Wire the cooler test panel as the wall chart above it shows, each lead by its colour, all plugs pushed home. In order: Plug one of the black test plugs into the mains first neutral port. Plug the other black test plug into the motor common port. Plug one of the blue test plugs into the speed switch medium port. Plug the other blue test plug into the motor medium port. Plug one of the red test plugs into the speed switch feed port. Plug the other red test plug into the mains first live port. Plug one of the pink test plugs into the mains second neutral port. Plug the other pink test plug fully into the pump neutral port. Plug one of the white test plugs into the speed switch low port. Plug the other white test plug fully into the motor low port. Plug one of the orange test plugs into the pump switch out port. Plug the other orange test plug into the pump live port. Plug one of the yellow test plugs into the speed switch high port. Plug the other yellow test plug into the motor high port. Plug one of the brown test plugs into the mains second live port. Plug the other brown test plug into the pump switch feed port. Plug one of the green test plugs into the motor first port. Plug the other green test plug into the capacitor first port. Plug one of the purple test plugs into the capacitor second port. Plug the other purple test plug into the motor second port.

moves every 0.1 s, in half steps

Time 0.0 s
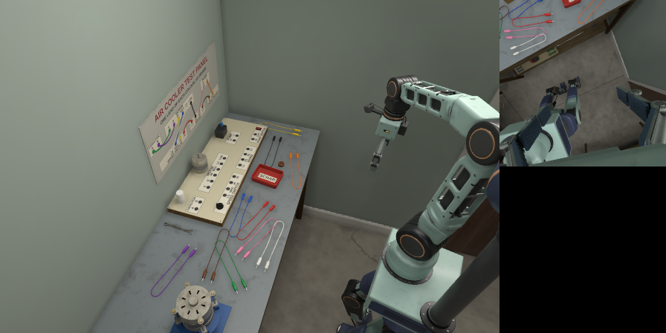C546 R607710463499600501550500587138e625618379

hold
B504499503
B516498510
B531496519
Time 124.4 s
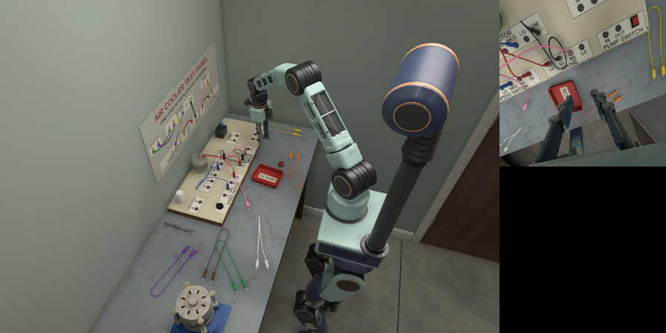C546 R510767551512599493550500586044e540650492

R477522420485526476500
R474524416484526477500
R473524415484526477500
R474524413483526479500
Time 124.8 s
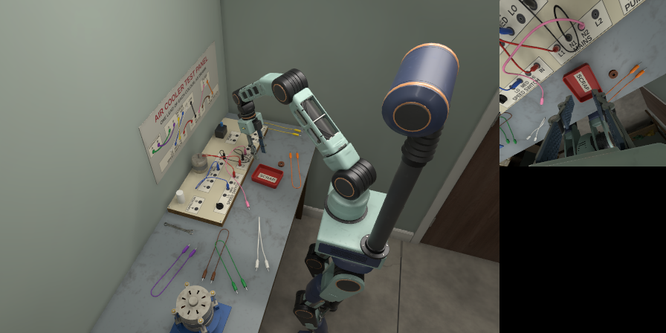C546 R504772533526594478567499575044e529656489

R474524413480524480500
R473524415479526481500
R473524415478526483500
R473522415477526485500
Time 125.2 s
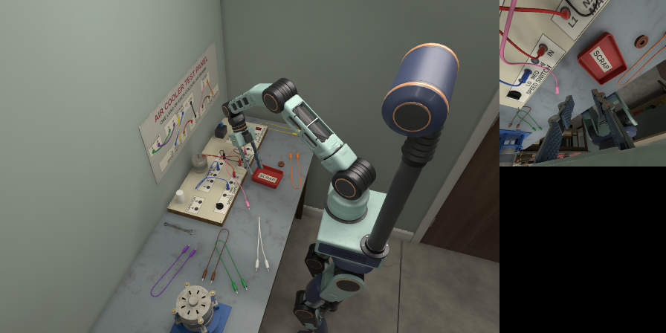C546 R499777514532585458580500561044e522664489

R473522415478526486500
R473526417478526486500
R474528420476526486500
R478536432476526489500
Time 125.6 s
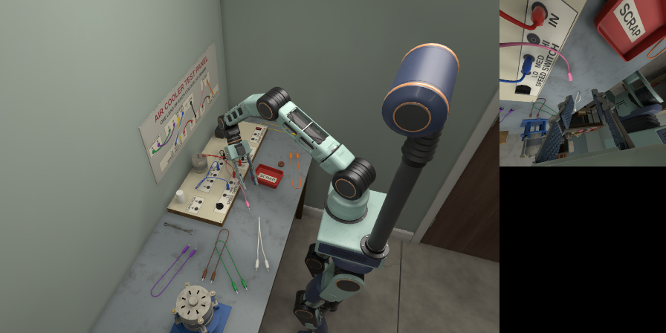C546 R493783496531573439590499544044e517673490

R485548454477526492500
R491552470478522493500
R496548488483516496500
R498532496491510499500
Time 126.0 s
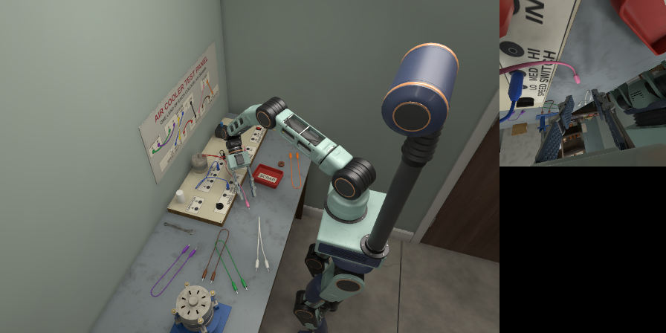C546 R491793491525562425595500531044e516687496

R500514500
hold
R500500500
hold
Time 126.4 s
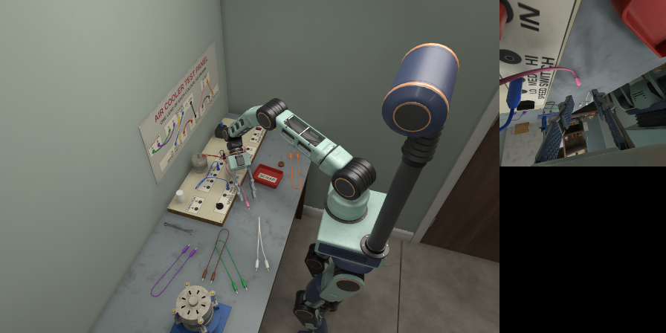C546 R491794491524561425595500530044e516690497

R499508502500502500478
R496520502
R495530504500502500500
R496530502500502500500
